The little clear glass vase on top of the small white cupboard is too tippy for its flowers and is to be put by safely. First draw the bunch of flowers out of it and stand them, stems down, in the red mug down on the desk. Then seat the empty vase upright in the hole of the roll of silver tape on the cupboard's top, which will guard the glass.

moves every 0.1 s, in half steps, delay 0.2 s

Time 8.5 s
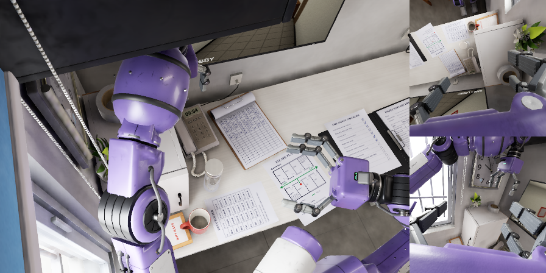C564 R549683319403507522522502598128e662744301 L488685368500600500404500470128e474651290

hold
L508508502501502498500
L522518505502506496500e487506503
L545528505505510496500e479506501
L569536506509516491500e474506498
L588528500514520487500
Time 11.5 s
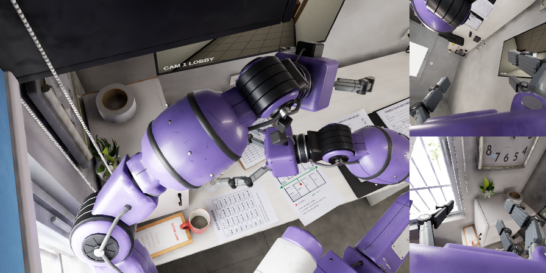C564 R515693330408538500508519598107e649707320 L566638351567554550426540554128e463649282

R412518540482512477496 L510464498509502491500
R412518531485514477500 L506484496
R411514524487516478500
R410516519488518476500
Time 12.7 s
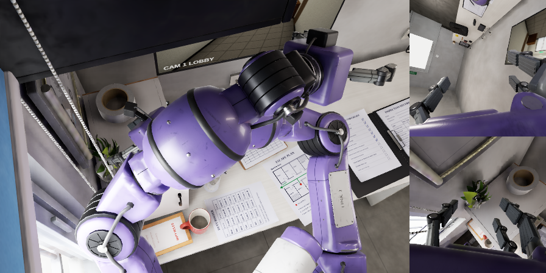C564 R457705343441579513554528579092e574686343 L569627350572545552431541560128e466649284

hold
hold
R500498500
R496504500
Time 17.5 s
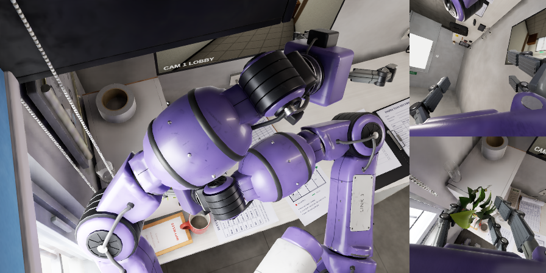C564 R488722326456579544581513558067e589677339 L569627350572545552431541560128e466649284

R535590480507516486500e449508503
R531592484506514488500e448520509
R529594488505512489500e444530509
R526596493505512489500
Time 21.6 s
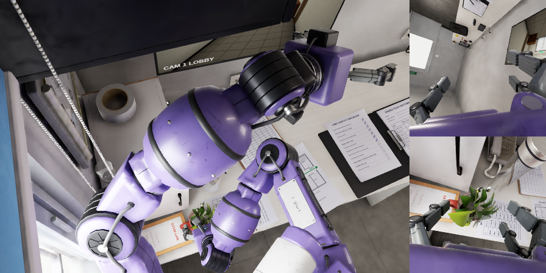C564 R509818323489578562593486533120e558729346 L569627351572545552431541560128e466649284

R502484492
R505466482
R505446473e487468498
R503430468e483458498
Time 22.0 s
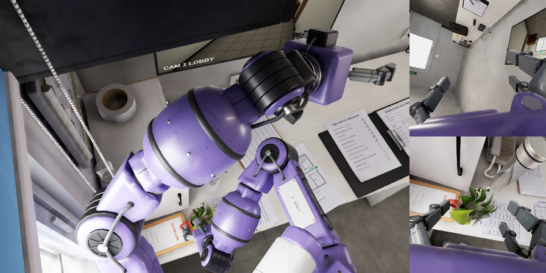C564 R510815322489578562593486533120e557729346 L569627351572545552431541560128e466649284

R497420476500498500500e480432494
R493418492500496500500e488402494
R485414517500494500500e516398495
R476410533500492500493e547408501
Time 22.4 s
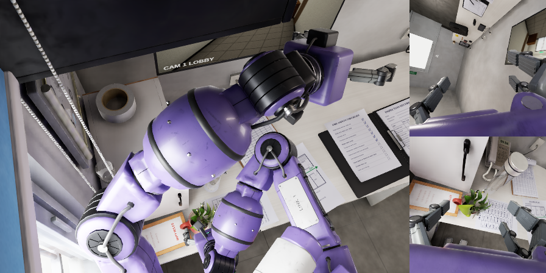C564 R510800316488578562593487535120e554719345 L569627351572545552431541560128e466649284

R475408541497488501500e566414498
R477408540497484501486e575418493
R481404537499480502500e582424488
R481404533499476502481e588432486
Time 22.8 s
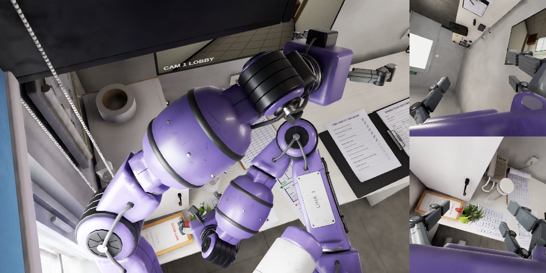C564 R505779323483578560590488542120e563697345 L569627351572545552431541560128e466649284

R482402531498472504500e596444479
R482404527498470504492e596456479
R483408525498466504500e588464473
R480414521496464503492
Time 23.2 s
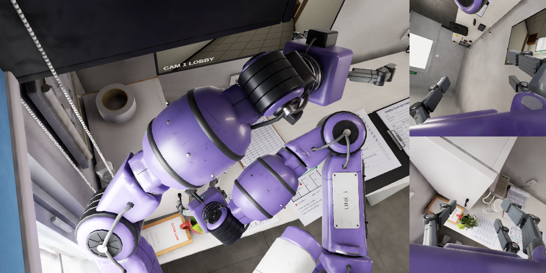C564 R501758330471579554580490559096e583682342 L569627351572545552431541560128e466649284

R478424516496464503500
R477430515498466504493
R473438513498466504500
R470444510498464504500
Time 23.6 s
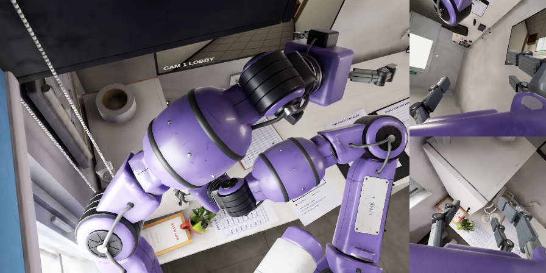C564 R496739334456579542561492579081e601676337 L569627351572545552431541560128e466649284

R467450508498464504500e513502496
R462454508498464504500
R455458509496464503500
R449464508497466501497
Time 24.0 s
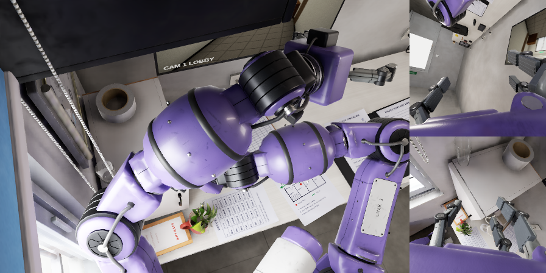C564 R489727337445579527538495592077e606676335 L569627351572545552431541560128e466649284

R441472506498466504497
R434478507498464504500
R422484507498464504500
R412490509498466504500
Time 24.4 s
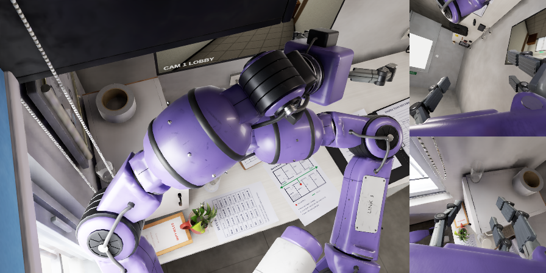C564 R477719338439578509511498599077e600679338 L569627351572545552431541560128e466649284

R408496509498470504500e407522515
R412502509498474504500
R432504506500482504500
R458506503501490503500
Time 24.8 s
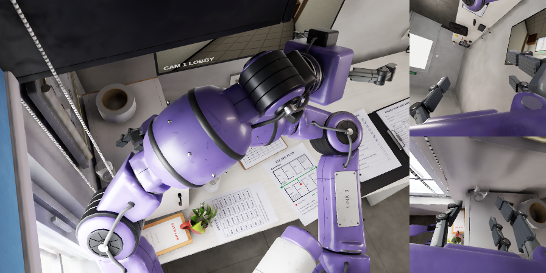C564 R458717340438578491486500599074e582685343 L569627351572545552431541560128e466649284

R481500502
hold
R500500500
hold
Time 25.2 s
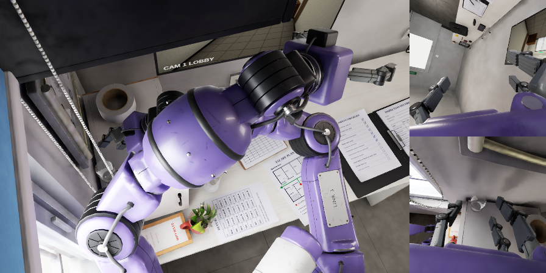C564 R449718340438577486478500598074e570689343 L569627351572545552431541560128e466649284

R500502500500500500500
hold
R497506501
R491516500
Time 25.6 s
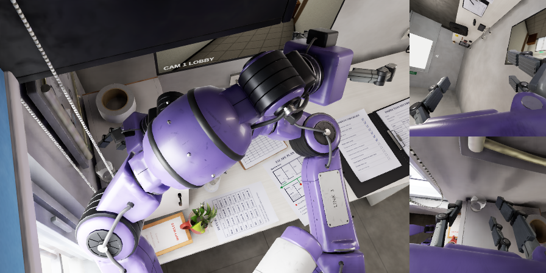C564 R449718340437577486479500598074e570689344 L569627351572545552431541560128e466649284

R486528497
R481534497
R481536497
R481536497
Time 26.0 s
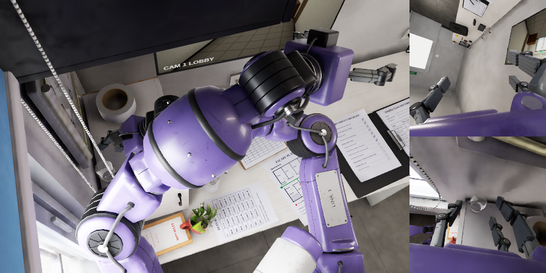C564 R447722340437577486478500598074e569690344 L569627351572545552431541560128e466649284

R484534496
R486528497
R489520499
hold
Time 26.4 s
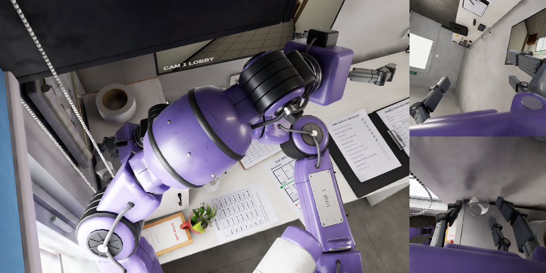C564 R443730339437577486479500598074e565694344 L569627351572545552431541560128e466649284

hold
R503498499500500500462
hold
hold
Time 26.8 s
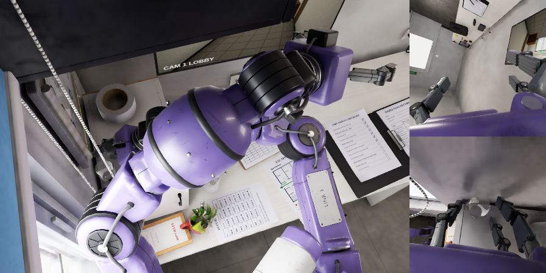C564 R442732339437577486479500598074e564695345 L569627351572545552431541560128e466649284

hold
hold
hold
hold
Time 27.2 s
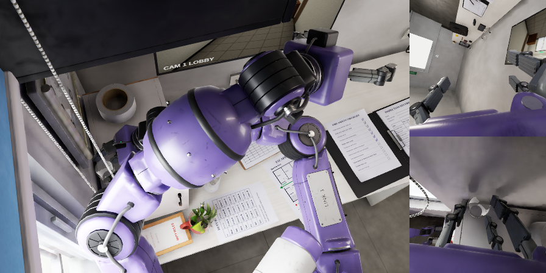C564 R442732339437577486479500598048e565695345 L569627351572545552431541560128e466649284

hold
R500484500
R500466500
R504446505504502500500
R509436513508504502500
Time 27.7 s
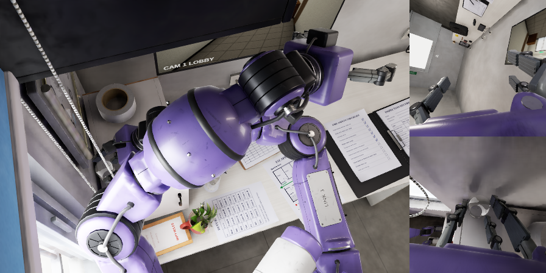C564 R442731339437577486479500598048e564695344 L569627351572545552431541560128e466649284

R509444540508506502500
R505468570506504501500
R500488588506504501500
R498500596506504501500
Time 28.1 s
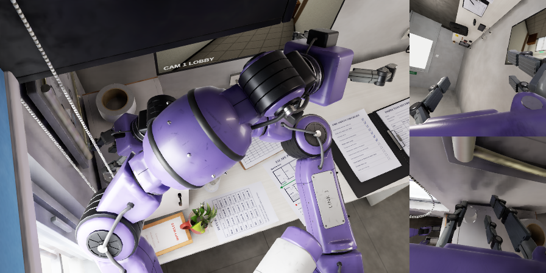C564 R444718343437577491481495598049e565689343 L569627350572545552431541560128e466649284

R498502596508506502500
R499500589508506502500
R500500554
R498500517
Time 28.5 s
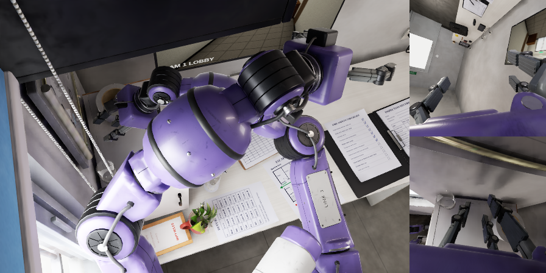C564 R444717364436577496484491598036e561691343 L569627351572545552431541560128e466649284

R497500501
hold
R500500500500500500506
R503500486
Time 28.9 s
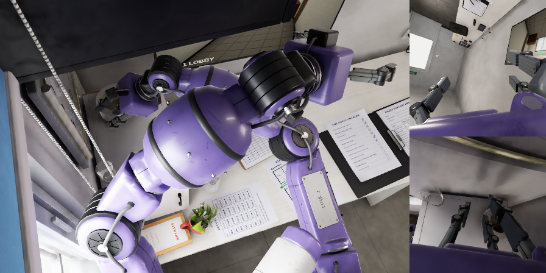C564 R443717371435576499485489598036e559692342 L569627351572545552431541560128e466649284

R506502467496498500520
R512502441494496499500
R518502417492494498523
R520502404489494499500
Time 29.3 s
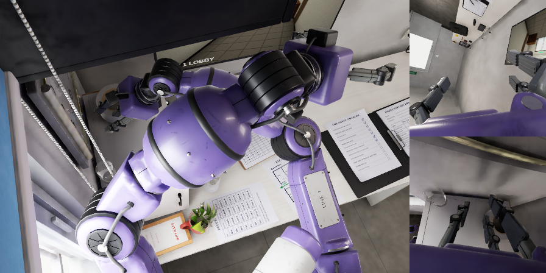C564 R444717368436576497485490598046e561692343 L569627351572545552431541560128e466649284

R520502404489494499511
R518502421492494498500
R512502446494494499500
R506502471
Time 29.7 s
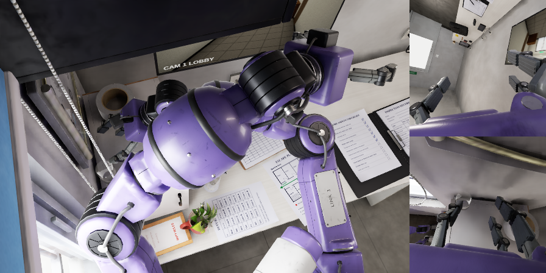C564 R448717348436576490481497598075e569691344 L569627351572545552431541560128e466649284

R501502489
hold
hold
R494512499
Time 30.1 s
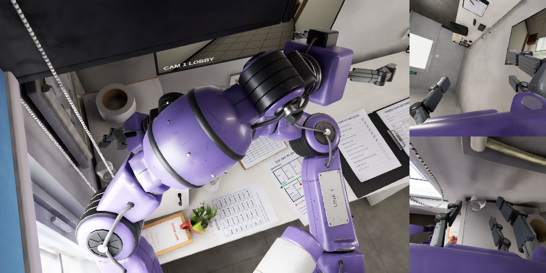C564 R450718340437576487479499598075e571691344 L569627351572545552431541560128e466649284

R487524498
R484532496
R481536497498500499497
R481538497
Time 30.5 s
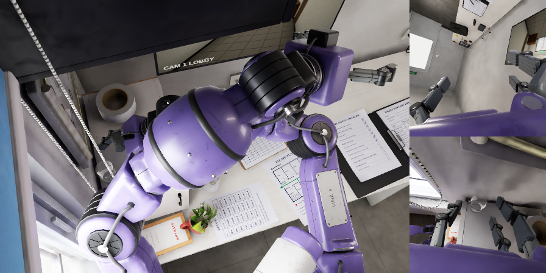C564 R448721340437576486478500598075e569692344 L569627351572545552431541560128e466649284

R482536495
R484530496e487506500
R486526497
R492514498
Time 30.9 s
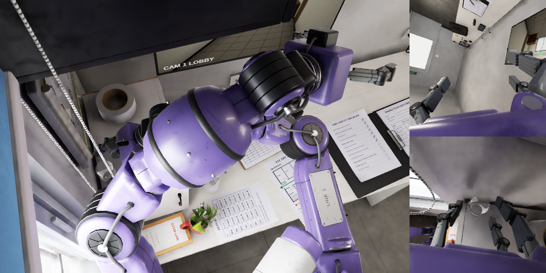C564 R444729339437577485478501598072e566696345 L569627351572545552431541560128e466649284

hold
hold
R502500501500500500464
R500500500
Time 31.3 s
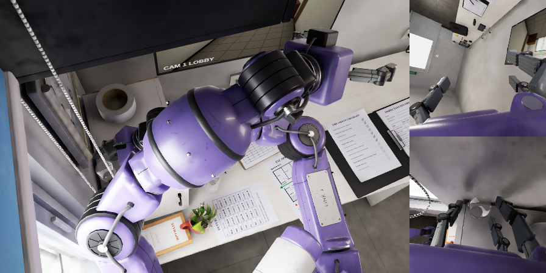C564 R442732338437577486478500598072e565696345 L569627351572545552431541560128e466649284

hold
hold
hold
hold
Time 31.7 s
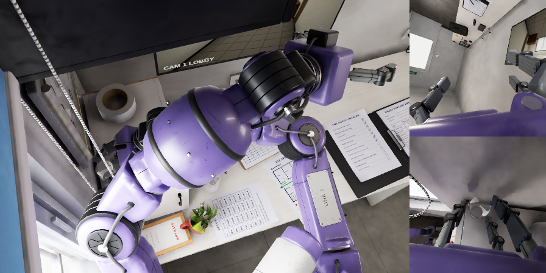C564 R442732338437577486478500598048e565696345 L569627351572545552431541560128e466649284

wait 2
R500484500
R502464501500502500500
R506442505502510501500
R509432513502518501500
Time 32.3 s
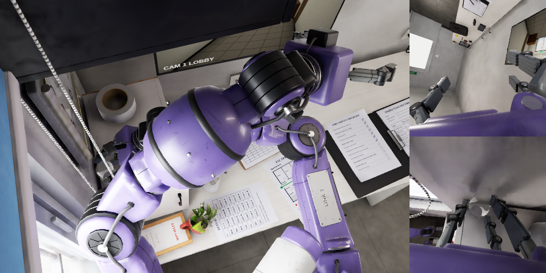C564 R442731338437577485478501598047e565696345 L569627351572545552431541560128e466649284

R508446542501518498500
R505468574500516500500
R499490594499516502500
R497500599500516500500
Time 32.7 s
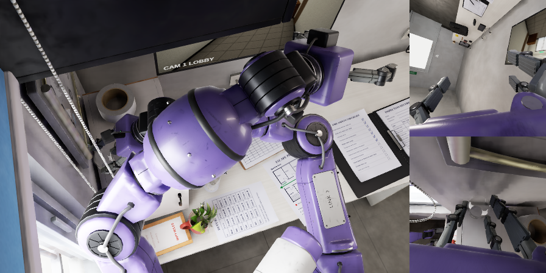C564 R444718343437577493489500599047e565688343 L569627350572545552431541560128e466649284

R497502597500514500500
R496500597502514501500
R496500597502516501500
R496502597502516501500
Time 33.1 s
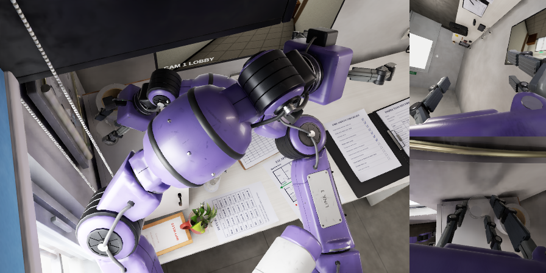C564 R444717365436577499500501600047e562691343 L569627351572545552431541560128e466649284

R497502593502514501500
R498502584503514499500
R497500563504512500500
R495498540
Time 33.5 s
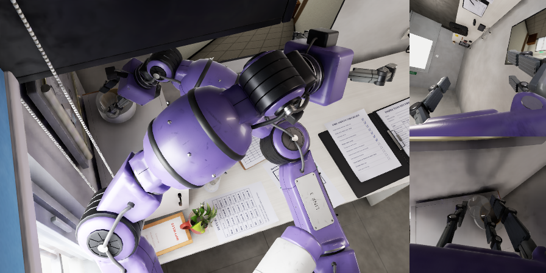C564 R443718386436577506510501599047e552693340 L569627351572545552431541560128e466649284

R499498520502504501500
hold
hold
hold
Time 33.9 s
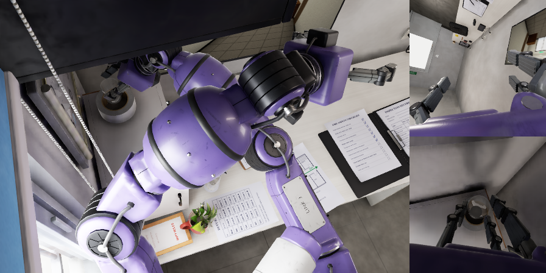C564 R442718396437577510516500599047e543694337 L569627351572545552431541560128e466649284

R495512497502500496500
R492526494502500492500
R488534492503502490500
R490534493505502491500
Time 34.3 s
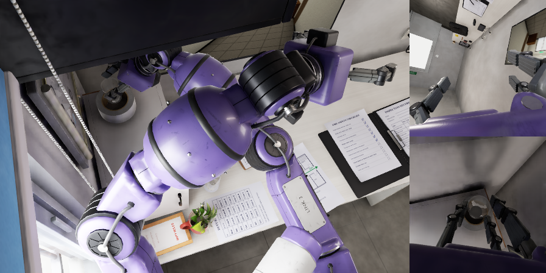C564 R442719396437577511516499599047e543694337 L569627351572545552431541560128e466649284

R494532495504502493500
R496528495500502496500
R497526496500500496500
R498522499
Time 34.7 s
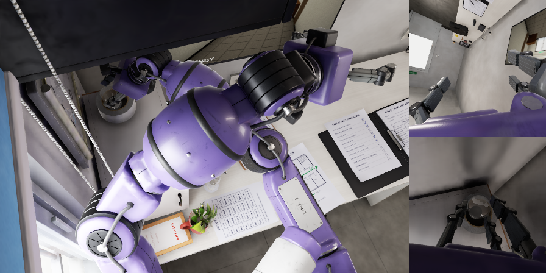C564 R440726394443581514518496598047e541696336 L569627351572545552431541560128e466649284

R498512499
hold
hold
R500500500500500500510
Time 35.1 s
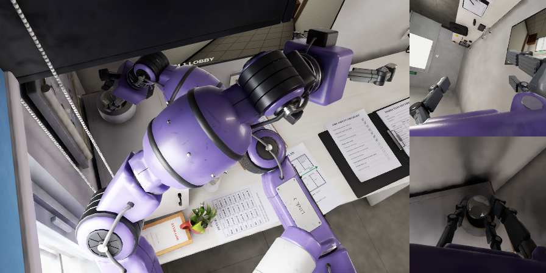C564 R439731394445582514518495598047e540698337 L569627351572545552431541560128e466649284

hold
hold
hold
hold
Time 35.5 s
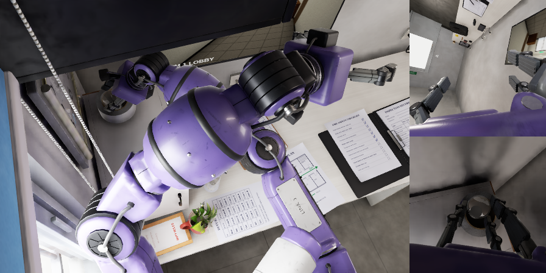C564 R439731394445582514518495598047e540698337 L569627351572545552431541560128e466649284

hold
R503498499
R508484497
R515468497
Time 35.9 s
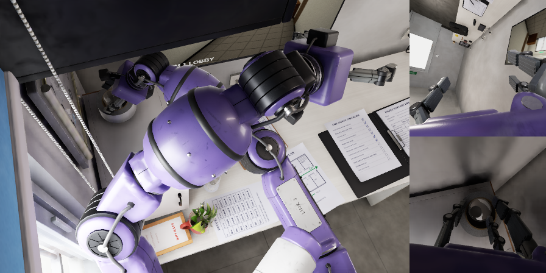C564 R439731394445582514518495598057e540698337 L569627351572545552431541560128e466649284

R530450495
R543442495500500500510
R562448498
R580460502500500500519
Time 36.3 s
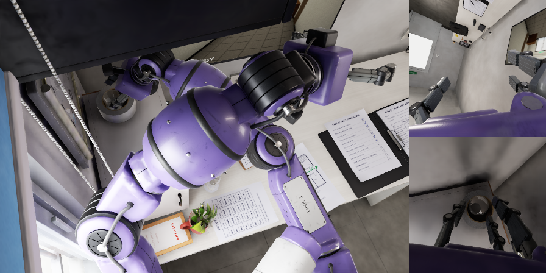C564 R444723393445582514518495598057e545694338 L569627351572545552431541560128e466649284

R588466507e590472517
R584470507498498499516e579478509
R563476503
R539488502
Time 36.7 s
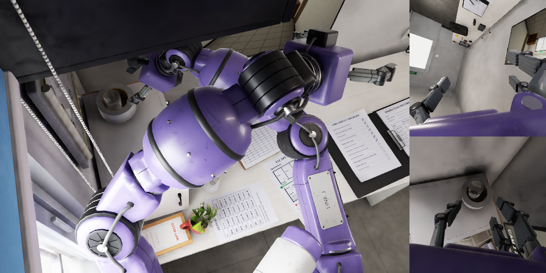C564 R462714394445582515518494598079e562688342 L569627351572545552431541560128e466649284

R517494502
hold
hold
R500500500
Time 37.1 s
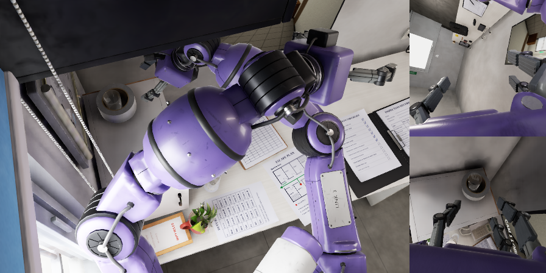C564 R469711394445582514517495598080e571686343 L569627351572545552431541560128e466649284

hold
hold
hold
hold
hold
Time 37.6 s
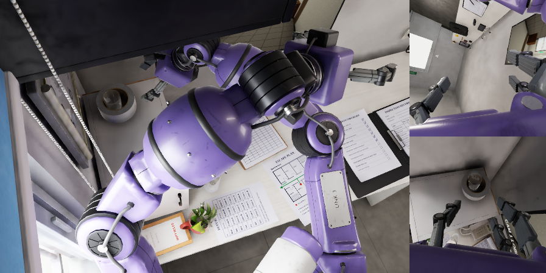C564 R469711394445582514517495598080e571686343 L569627351572545552431541560128e466649284

hold
hold
hold
hold
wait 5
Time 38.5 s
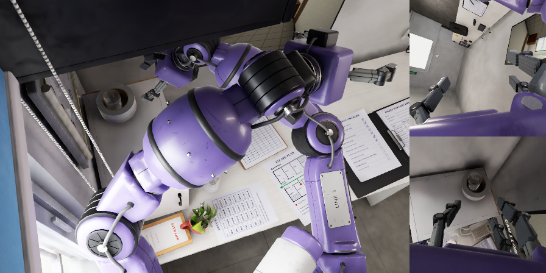C564 R469711394445582514517495598080e571686343 L569627351572545552431541560128e466649284

done
